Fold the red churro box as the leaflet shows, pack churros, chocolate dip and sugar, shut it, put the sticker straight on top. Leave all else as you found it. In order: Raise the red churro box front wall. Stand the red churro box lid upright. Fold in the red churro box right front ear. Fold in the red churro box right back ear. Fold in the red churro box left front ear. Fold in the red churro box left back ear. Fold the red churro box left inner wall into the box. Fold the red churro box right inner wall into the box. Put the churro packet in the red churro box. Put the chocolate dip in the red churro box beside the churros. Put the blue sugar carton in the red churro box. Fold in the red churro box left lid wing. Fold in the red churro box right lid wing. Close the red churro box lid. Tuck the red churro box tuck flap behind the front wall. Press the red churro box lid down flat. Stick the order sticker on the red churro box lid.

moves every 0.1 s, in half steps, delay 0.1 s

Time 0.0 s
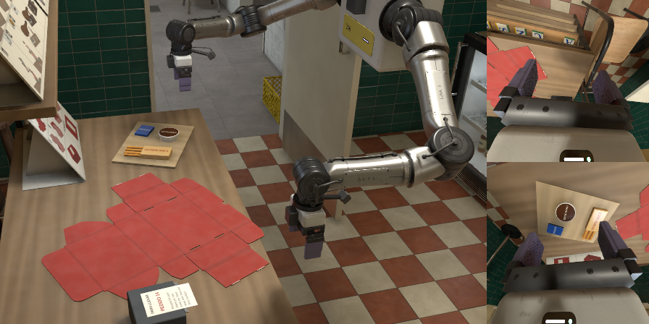C531 R451702712500600500527500404094e509664769 L540719520500600500527500404094e619667540

hold
B500505506
B500516521
B500529539
B501539551
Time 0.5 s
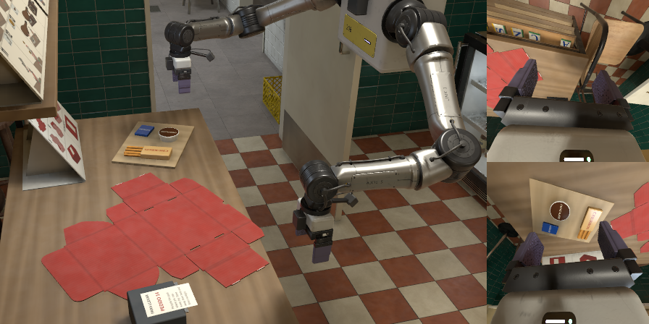C531 R451702698500600500532500405094e506664757 L551719512500600500532500405094e629668535

B503540553
B504534544
B503521527
hold
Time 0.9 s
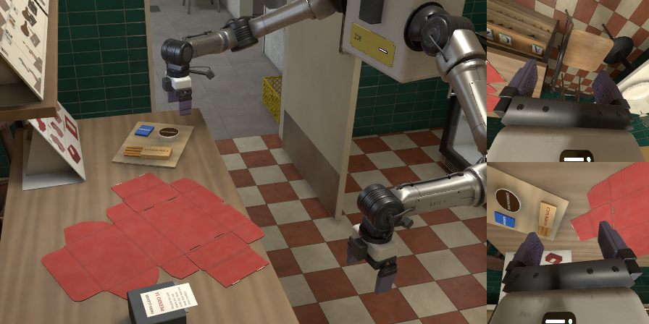C531 R453702663500600500544500410094e500664733 L575719491500600500544500410094e648667526

hold
hold
hold
hold
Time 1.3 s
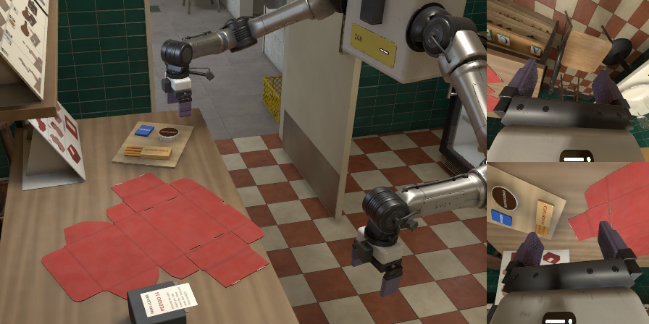C531 R453702663500600500544500410094e499664730 L576719491500600500544500410094e650668525

hold
hold
hold
hold
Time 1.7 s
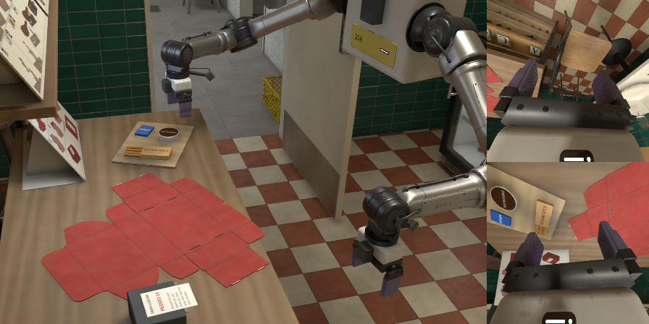C531 R453702663500600500544500410094e499664730 L576719491500600500544500410094e650667525

Re498504500 L500498500e502504498
R500498500 Le502506498
Re498510500 Le502508496
Re496510500 Le502510496
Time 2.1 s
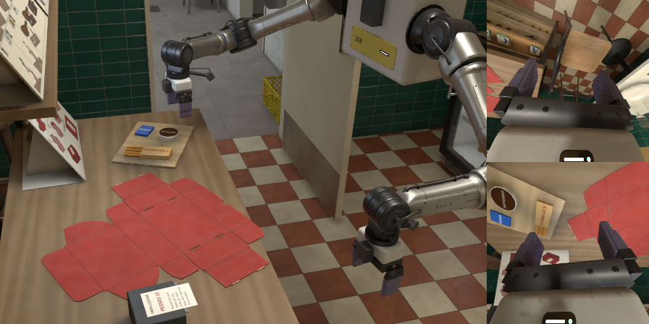C531 R453702663500600500544500410094e499665730 L576719491500600500544500410094e650668524

Re496514500 Le502512496
Re496514500 Le502514494
Re494518500 Le502516494
Re494518500 Le504518494
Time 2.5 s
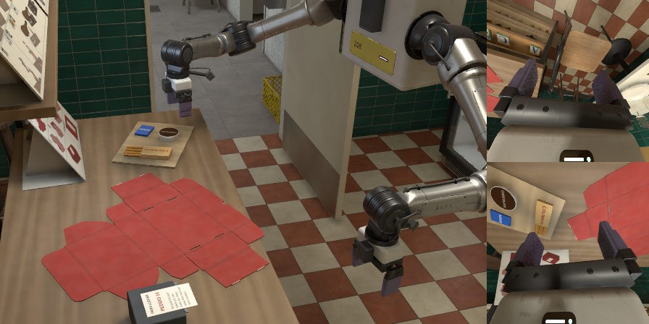C531 R453702663500600500544500410094e498667730 L576719491500600500544500410094e651671523

Re494520500 Le504518494
Re494522498 Le502520492
Re492524498 Le502522492
Re492524498 Le502524492
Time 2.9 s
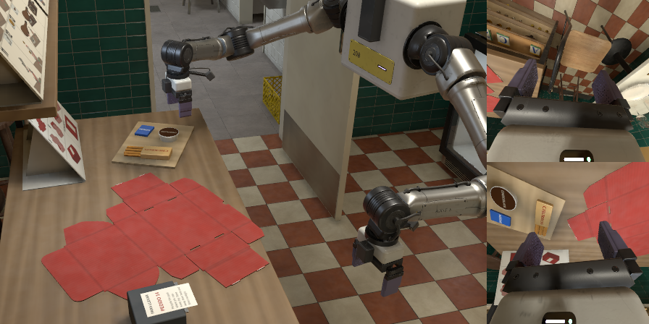C531 R453702663500600500544500410094e497673730 L576719491500600500544500410094e652676522

R500498500e492524498 L500498500e502526492
Re492526496 Le500526492
Re492526496 Le500526492
Re492524496 Le500526492
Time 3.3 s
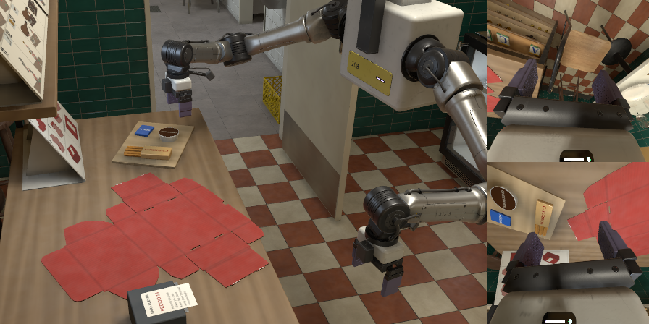C531 R453702663500600500544500410094e495677729 L576719491500600500544500410094e652680520

Re492524496 Le500528492
Re492526494 Le498528492
Re492526494 Le498528492
Re492526492 Le496530492
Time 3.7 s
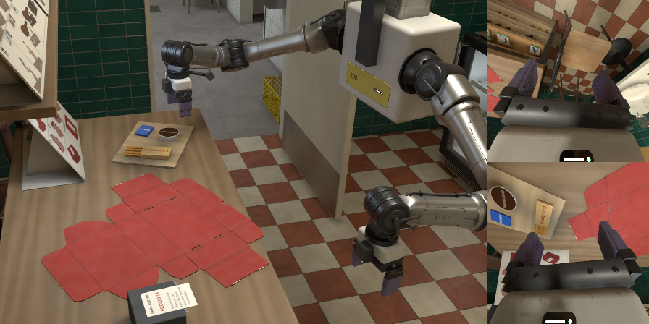C531 R453702663500600500544500410094e494682729 L576719491500600500544500410094e652686519

Re492524492 Le496530494
Re492516496 Le496528494
Re490506503 Le496526494
Re490504505 Le494528494
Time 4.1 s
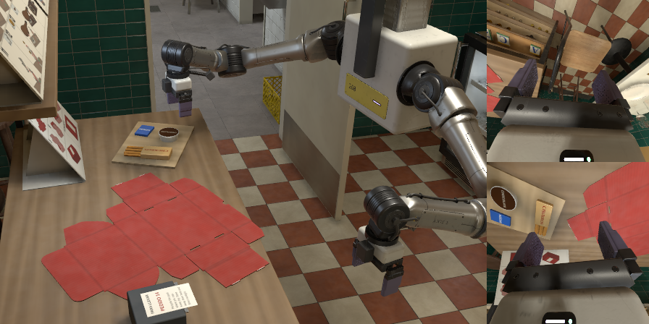C531 R453702662500600500544500410094e492687727 L576719491500600500544500410094e651692517

Re490504503 Le494528494
Re492504502 Le494528494
Re492504502 Le492528494
Re492504502 L500502500e492528494
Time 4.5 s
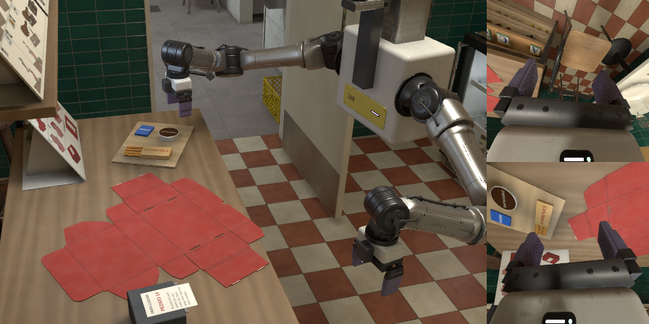C531 R453702663500600500544500410094e490688728 L576719491500600500544500410094e649698516

Re494504500 Le492530494
Re494506500 Le490530495
Re496508500 Le492526492
R500502500e496506500 Le496516492
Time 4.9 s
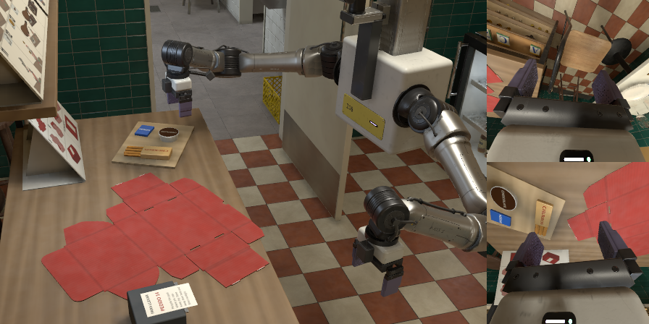C531 R453702663500600500544500410094e489689728 L576719491500600500544500410094e648704515

hold
Re498502500 Le502500496
Re498502500 Le502500496
hold
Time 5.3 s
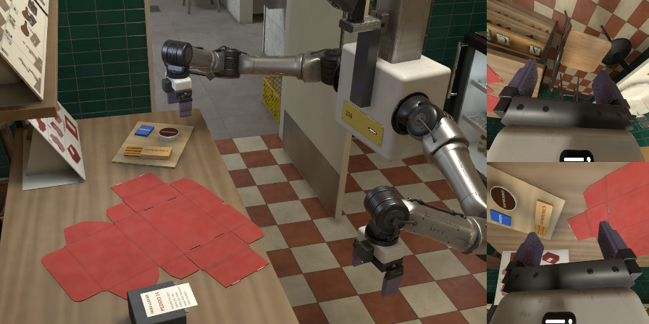C531 R453702662500600500544500410094e488689728 L576719491500600500544500410094e647705514

Re500500500 Le500502498
L500502500
hold
hold
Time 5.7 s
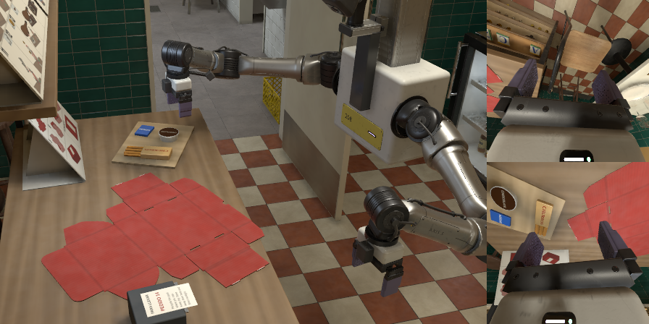C531 R453702663500600500544500410094e488690728 L576719491500600500544500410094e647706513

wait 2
L496502502500502500500
L486508509502504502500
L471514518504510504500e482506497
L456518529506516504500e474510497
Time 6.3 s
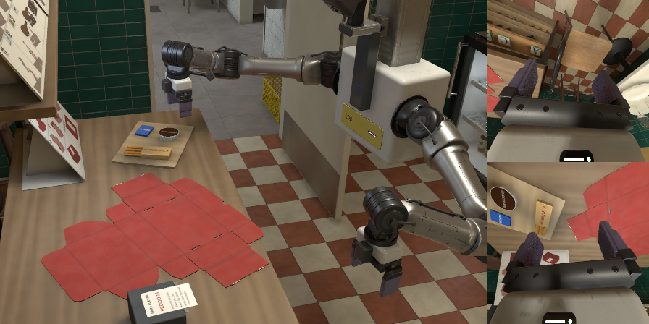C531 R453702662500600500544500410094e488690728 L575720492500600500543501410094e646707513

L442520539506520506500e462514498
L427524550508526508500e452514499
L415526563508530508500e440512499
L406522575508534508500e430508500
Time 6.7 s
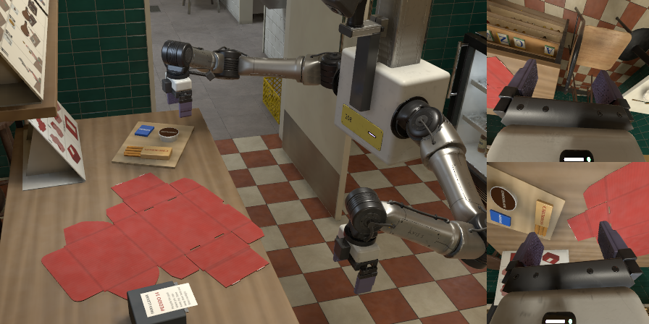C531 R453702662500600500544500410094e488690728 L561725501496600507526508404094e635710513

L399518590507540510500e422504502
L398512600507544510500e416498505
L398506610505546510500e410490507
L403502618502546508500e408478509
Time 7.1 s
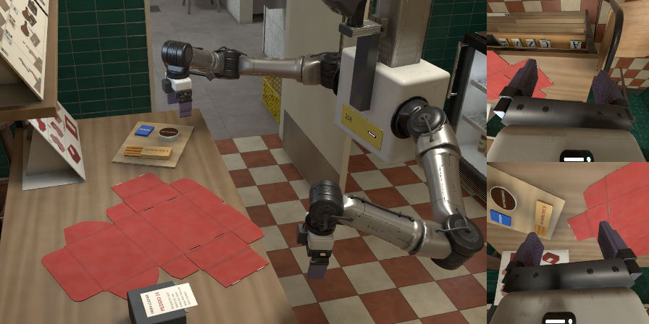C531 R453702662500600500544500410094e488690728 L542728518493599512500513401094e622710513

L409498621500548506500e407470513
L421494621496548506500e409462517
L431492618494546504500e411454521
L444492609492544502500e419446523
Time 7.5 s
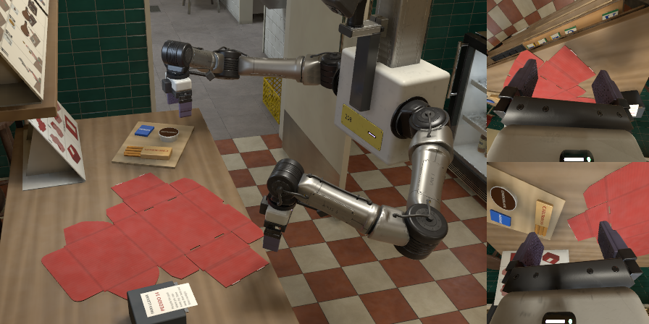C531 R453702662500600500544500410094e488690728 L523728543493599514466511407094e602704516

L456494599490540503500e423440526
L465496586488536501500e433442528
L474496574488532501500e443442527
L481498559488526501500e453446525
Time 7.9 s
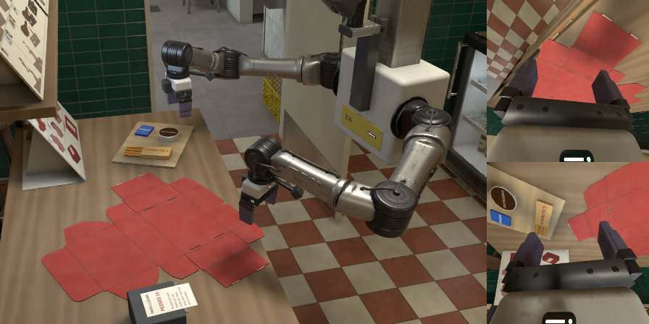C531 R453702662500600500544500410094e488690728 L513726564496600508440504420094e585692521

L489500545490522499500e463454524
L492500535490518499500e469462522
L493500524492514498500e481468515
L497500514494508498500e487480511
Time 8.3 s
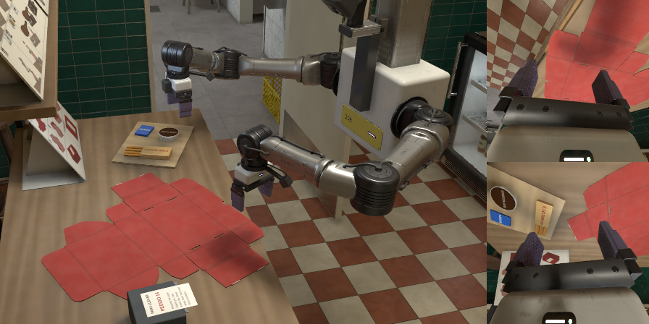C531 R453702662500600500544500410094e488690728 L509726575497600500426498433094e576680527

L498500506498504500500e492488506
L500500502500502500500
hold
hold
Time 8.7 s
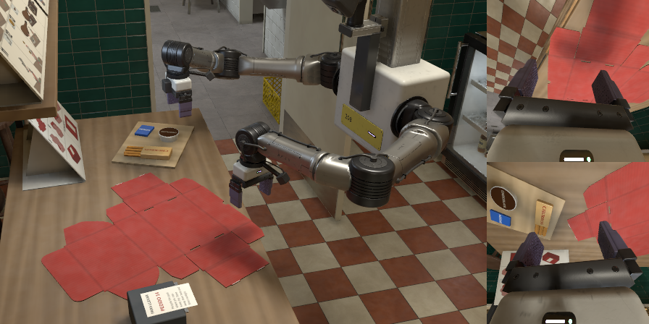C531 R453702662500600500544500410094e488690728 L509726577498600498424497435094e575679528

R501516478500498500500e498488492 L492506508
R503534452502494498500e495478478 L485514517
R504548430502492498500e492476460 L479522525
R505558416502490498500e491474446 L478526529e485504513
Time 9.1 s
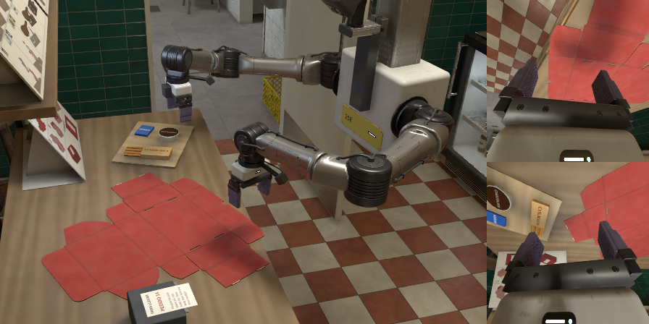C531 R453706658501600501546500411094e487688726 L508728578498600498424497435094e573680529

R507562409502488498500e492486436 L476530533e469512526
R507564407502488498500e494504422 L474528534e468520528
R507564407502490498500 L474528534
R507566407502490500500 L474528532
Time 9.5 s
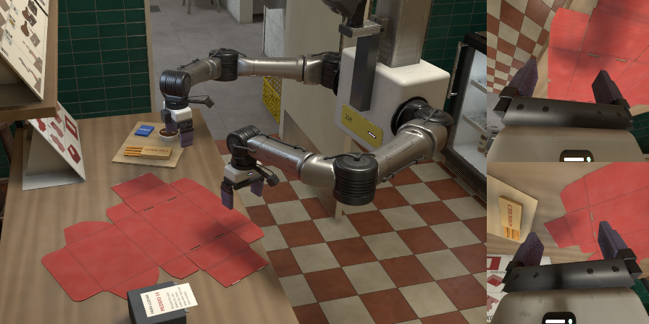C531 R455718639502600503553501415094e486685712 L503734585498600498424497435094e567682535

R507564407502488500500 L476530531
R507564407500488498500 L476528533
R507566407502488498500 L476528533
R507564409502490498500 L476526533
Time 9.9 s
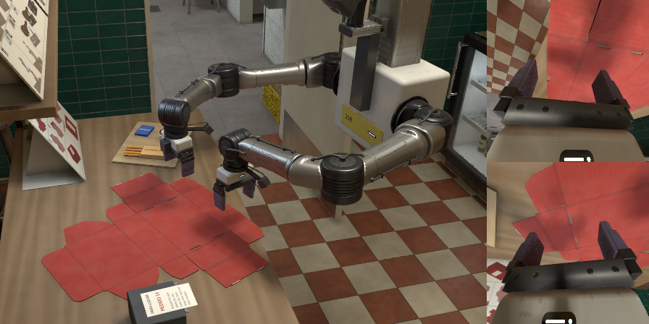C531 R456732620503600504559502419094e487691693 L497740592498600498424498435094e561686541

R506554422502490500500 L480524527
R505542440500492500500 L483518521
R502524468 L491510513
R501510490
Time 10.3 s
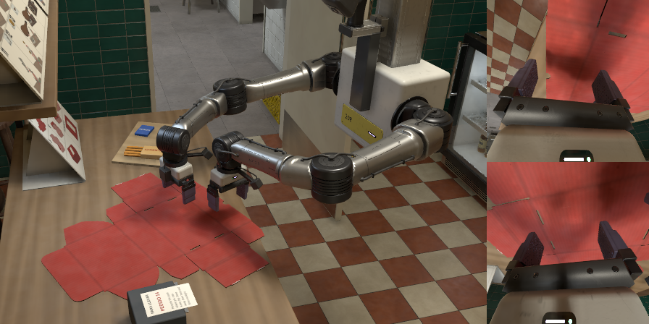C531 R457744603505600506565502424094e494696672 L492745598498600498424497435094e556690547

hold
hold
R500526498 L500528498
R500552500 L500554498
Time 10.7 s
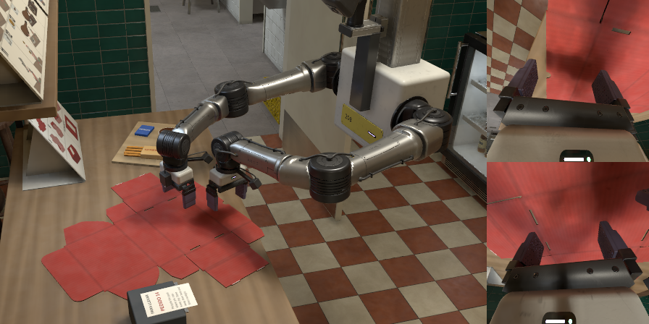C531 R457745602504600506565502424094e494697672 L492745598498600498424497435094e556691547

R502556502e506522494 L502554500e496524502
R502540500 L500534502
R498528498 L498526500
R498526498 L498524498
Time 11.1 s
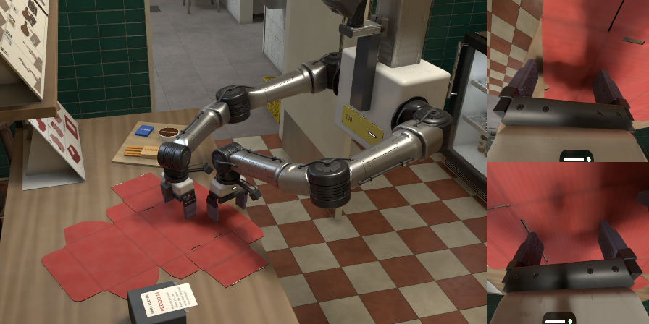C531 R458754603504600506565502424094e495701671 L492755598498600498424497435094e556694548

R502518500 L500516500
R502514502
R502512502
hold
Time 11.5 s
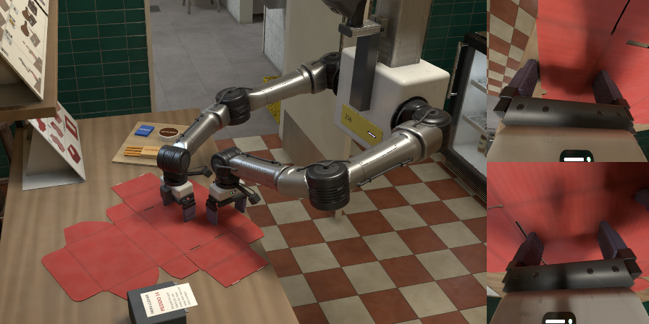C531 R457757602504600505565501424093e495702671 L492757598498600498424497435094e556696548

hold
R504516502 L500502500
R504520504 L498500498
R506522504 L494500496
R506526506 L492500492
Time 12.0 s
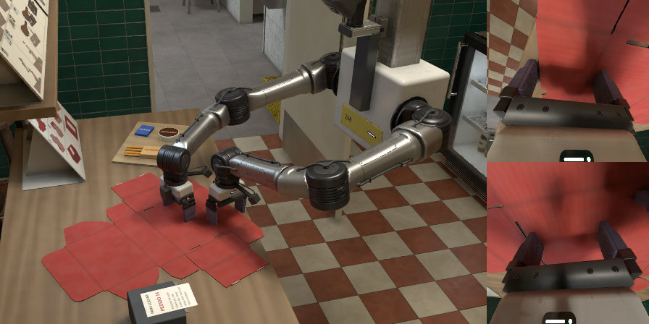C531 R457757602504600504565500424094e495702671 L492757598498600498424497435094e556696548

L491500490
L489500489
L489496489
L489490491
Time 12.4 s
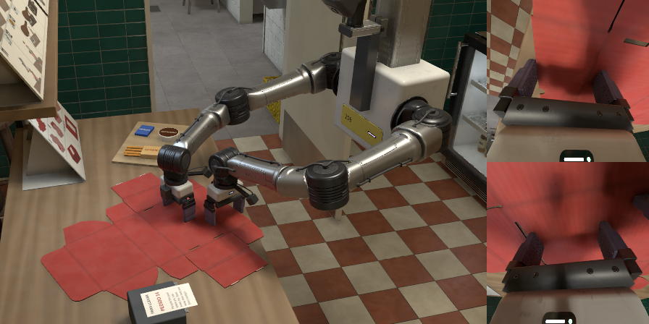C531 R457757602503600503565500424094e495703672 L491757597499600499424498436094e555696549

L492482492
L492476492
L489474491
L487472489
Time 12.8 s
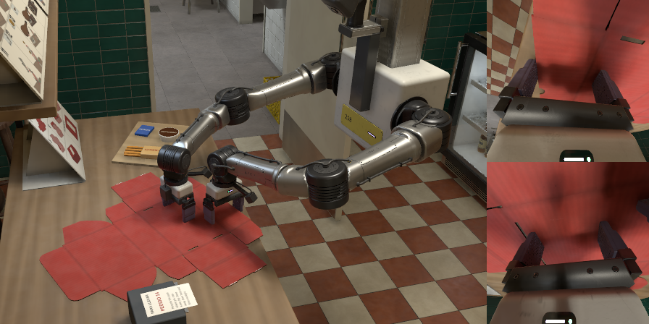C531 R457757602503600503565500424093e495703672 L490754597499600499423499436094e555695549

L485472487
R510526507 L485472487
L483472485
L481474485
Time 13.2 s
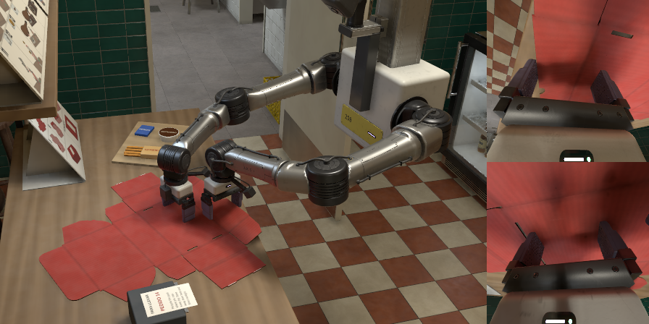C531 R457757602503600503565500424093e495703672 L489750595500600499423499436094e555693549

R510526507 L483482485
L489490491494496508500
L508504508481496525500e509480487
L527518522466496542500
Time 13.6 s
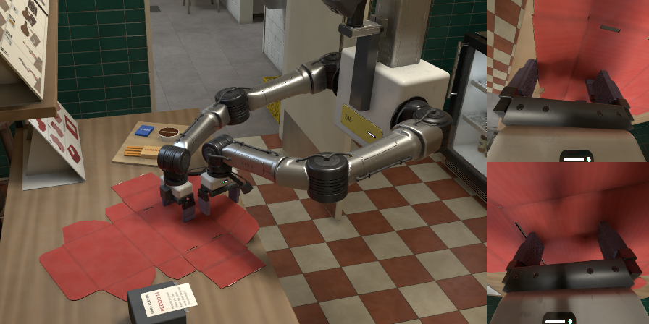C531 R457757602503600503565500424093e495702672 L487745594497600497423496436094e555689548

L532526526461496550500
L525530521463498546500
L508516504476500529500
L491502490491500511460
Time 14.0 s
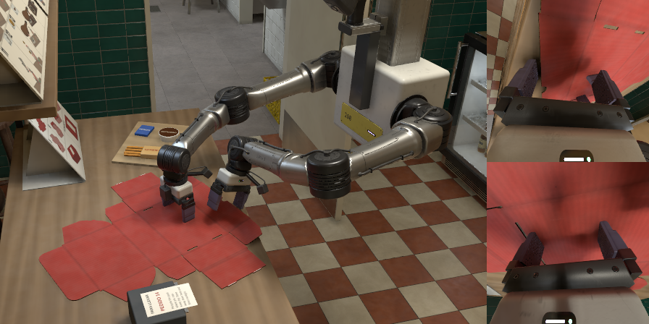C531 R457757602503600503565500424093e495702672 L491750598468591473431459441094e555688548

L487492485500500500460
L489490489504500496460
L489488489506498494500
L489490487504498496460
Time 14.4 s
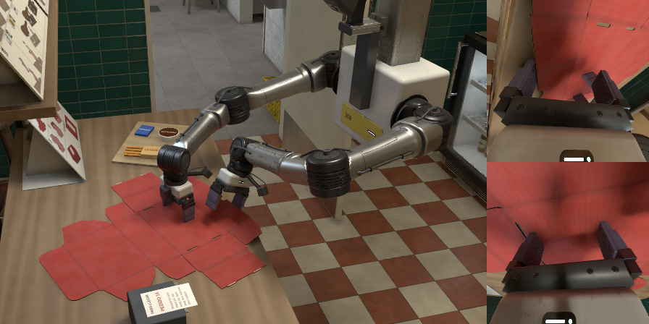C531 R457757602503600503565500424094e495702672 L489749596465589471432455442089e555687548

L493494488502498498460
L498498494500498500460
L500500496500498500460
L500502498500500500460
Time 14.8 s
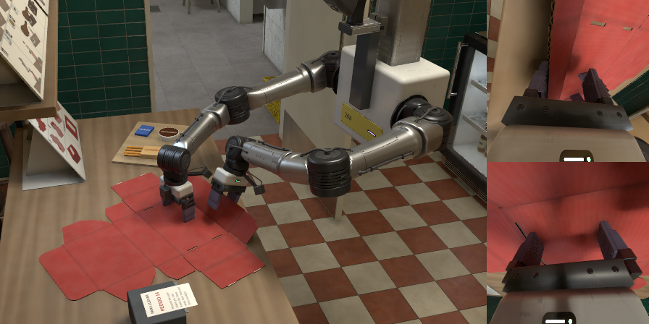C531 R457757602503600503565500424094e495702672 L488747595467591473431458441052e555687548

L502502498500500500460
L502502498500498500461
hold
hold
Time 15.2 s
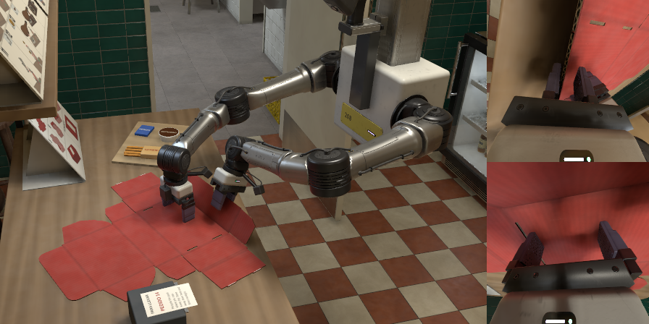C531 R457757602503600503565500424094e495702672 L487747595467590473431457441021e555687548

hold
hold
L504504498
R510522507
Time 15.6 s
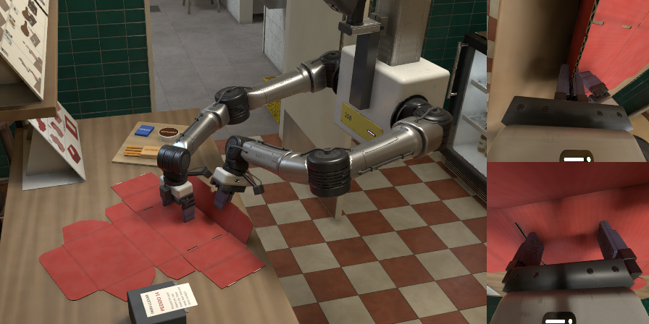C531 R457757602503600503565500424094e495702672 L487747595467590473430457442003e555686548

R510506507
R510482507506500496490 L504500498
R504448508499502490500 L510482497502496500500
R494418506491506482500 L512458499502500500500
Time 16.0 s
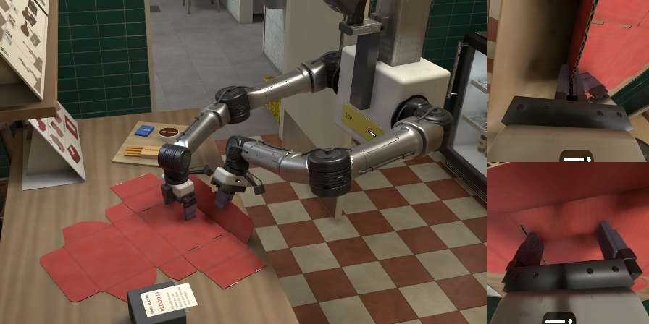C531 R458754603505600504564500423094e495702672 L488747594467590472431457442003e555686548

R493406514483512475500 L516434499500504500500
R499406522478516469500 L524424501500506500500
R504410532476518465500e481478557 L532422502500508500500
R504416536474520465500e479484561 L534426500500510500500
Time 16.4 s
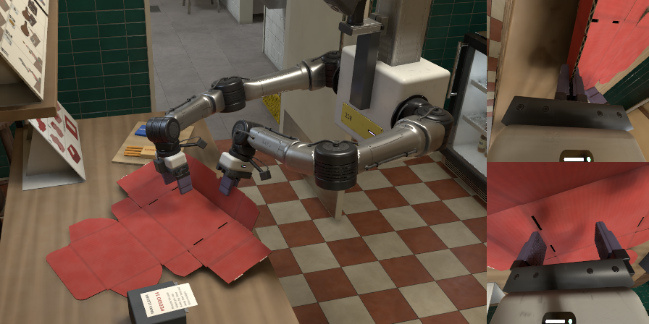C531 R457735606524597490555478419084e492696678 L492732594465590473430456444002e558679544

R490426537474522465500 L536428498500512500500
R478440535472522466500 L540432498500512500500e531456474
R472454534472524466500 L546434497500512500500e533454476
R468464534472524468500 L550438497500512500500
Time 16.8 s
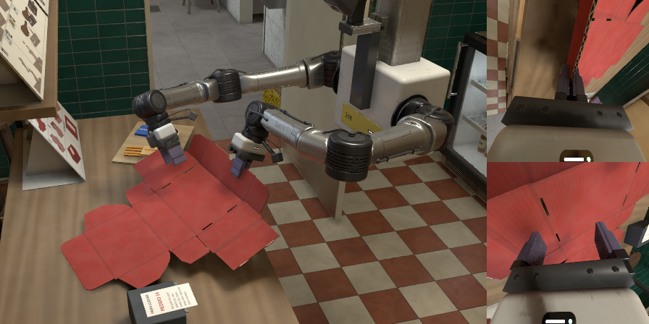C531 R454719615545582463530448420084e488694691 L502716594462589475425455451002e565667538

R464474536470524470500 L554444499500514500500
R464486538470526470500 L556446499500516502500
R462510544468528472500 L560450499500516502500
R463536548468528472500 L564454498500516500500
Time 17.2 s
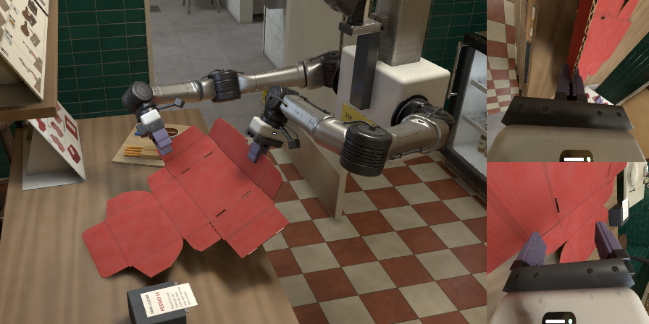C531 R447715622551563441505430429084e487697697 L512705594459589479421454459002e572662534

R478564539466530474500 L568458498500518500500
R495582526467530476500 L570464496500520502500
R507584516471526480500e527586553 L564470496500518502500
R510570501477520483500 L550480499500512500500
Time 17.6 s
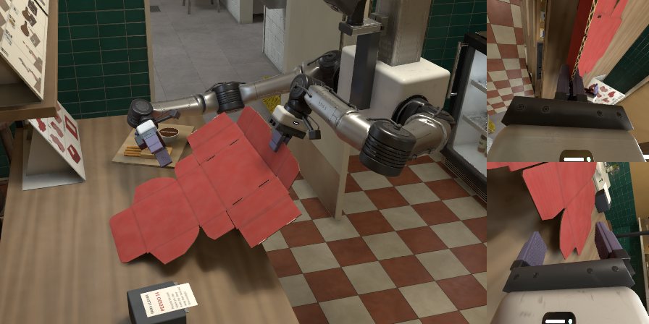C531 R444731629545534417475416452084e492717711 L528696593455588485417453471002e584657526

R512548465487512491500 L526488501500506500500
R518532433496504498460 L508496500
R524516425500500500460
R523510443500500500460 L500500498500500500500
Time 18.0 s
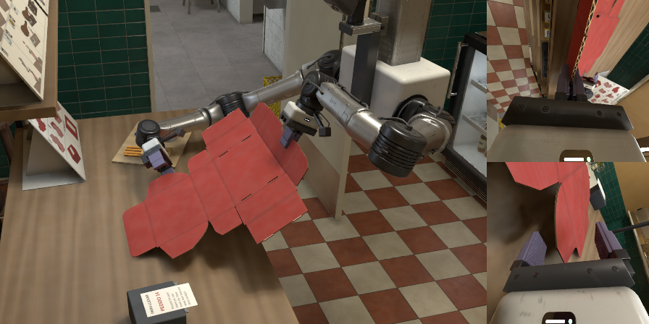C531 R447738619541528413469415458084e495724706 L531694593455588486416453474002e587657525

R514506471
R506502492500500500460
R498500500500500500460
R498500500500500500460
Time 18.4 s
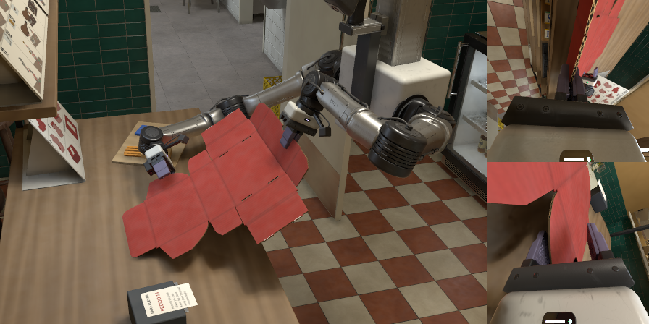C531 R449739615541527413469415458056e495725704 L532694593455588486416453474002e586657525

R500500500500500500460
R502500500500500500460
R500500500500500500466
hold
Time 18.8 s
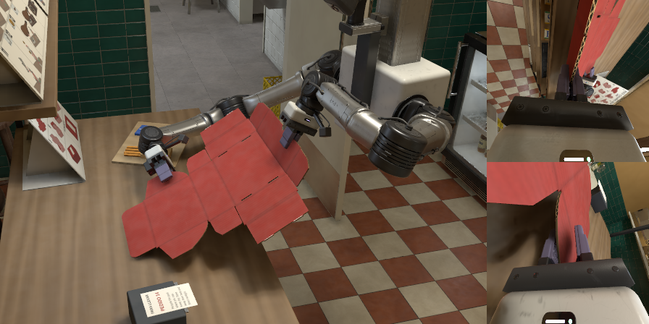C531 R449739615541527413469415458015e495725704 L531694593455588486416453473002e586657525

L500500500500504498500
hold
L500500500
hold
hold
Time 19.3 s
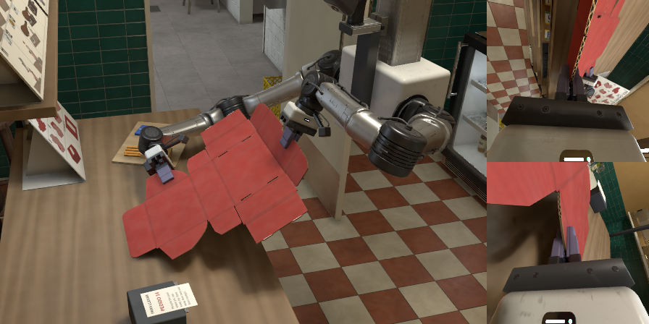C531 R449739615541527413469414459002e495725704 L531694593455588486416453474002e586657525

R500500502502500500500
R496492500500500506500 L500502500
R490476499495502516500 L496506500
R484462495488502529500 L494510498500502502500
R482460493480502541500 L490512499
